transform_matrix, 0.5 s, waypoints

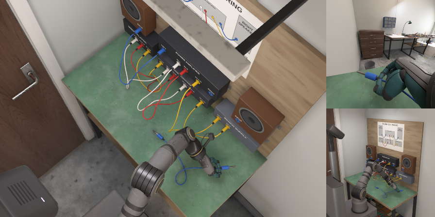R 534 -38 46, 54 -40 -74, -60 -80 -1, 0, tips 15 32 90, 16 45 91, 5 37 53. Base. Camera 109 -168 1593, 26 28 -92, 74 -67 0
matrix: 0.588 -0.603 0.539 0.534 -0.449 -0.798 -0.403 -0.038 0.673 -0.005 -0.740 0.046; gripper: 0.000; thumb: 0.015 0.032 0.090; index: 0.016 0.045 0.091; middle: 0.005 0.037 0.053
base: 0.000 0.000 0.000

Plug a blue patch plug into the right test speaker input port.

matrix: 0.720 -0.326 0.613 0.546 -0.298 -0.943 -0.151 -0.004 0.626 -0.074 -0.776 0.138; thumb: 0.015 0.039 0.086; index: 0.018 0.037 0.087
